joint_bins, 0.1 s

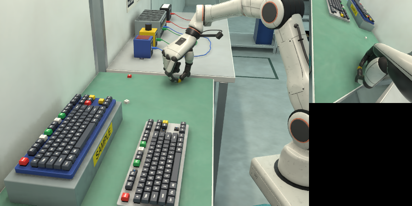R joints 75 28 81 10 98 -139, 342 -501 5, 5 2 -100, 91 42 5, 1, tips 25 48 155, 26 80 157, 9 62 98, -14 57 88, -30 56 79. Torso joints 321. Camera 680 687 564, -17 -86 -47, -98 20 0

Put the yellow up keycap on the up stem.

127 123 131 130 125 136 1 128 128 128 128 128 128 128 128 126 128 128 127 127 129 127 128
